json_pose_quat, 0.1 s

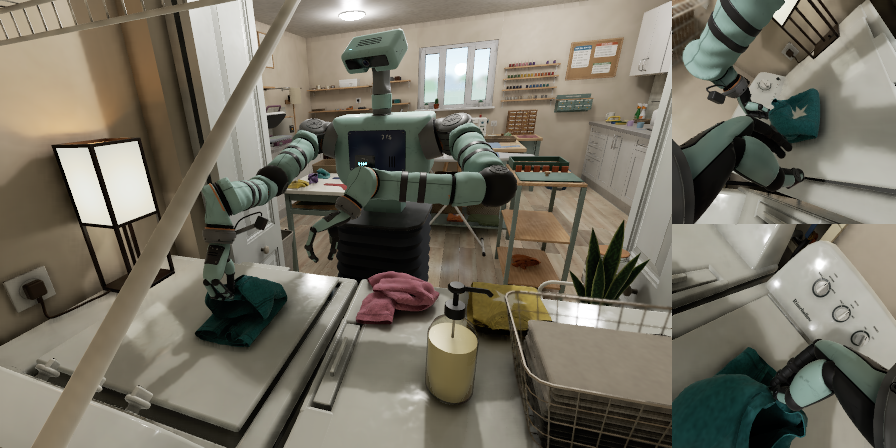R 661 -156 102, -24 -2 -97, 97 8 -24, 0, tips 11 29 104, 17 37 104, 4 37 104. L 480 -21 126, 21 -3 -98, -69 70 -17, 26, tips 13 -20 105, 18 -59 105, 3 -59 105. Base. Camera 1110 296 470, -86 -38 -35, -38 92 -6
{"right": {"position": [0.661, -0.156, 0.102], "rotation": [0.082, -0.672, -0.730, 0.091], "gripper": 0.000, "thumb": [0.011, 0.029, 0.104], "index": [0.017, 0.037, 0.104], "middle": [0.004, 0.037, 0.104]}, "left": {"position": [0.480, -0.021, 0.126], "rotation": [0.091, -0.380, 0.919, -0.054], "gripper": 0.026, "thumb": [0.013, -0.020, 0.105], "index": [0.018, -0.059, 0.105], "middle": [0.003, -0.059, 0.105]}, "base": [0.000, 0.000, 0.000]}

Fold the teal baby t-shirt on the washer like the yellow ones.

{"right": {"position": [0.663, -0.156, 0.101], "rotation": [0.078, -0.673, -0.730, 0.089], "gripper": 0.001, "thumb": [0.015, 0.052, 0.094], "index": [0.015, 0.023, 0.095], "middle": [0.004, 0.031, 0.101]}}
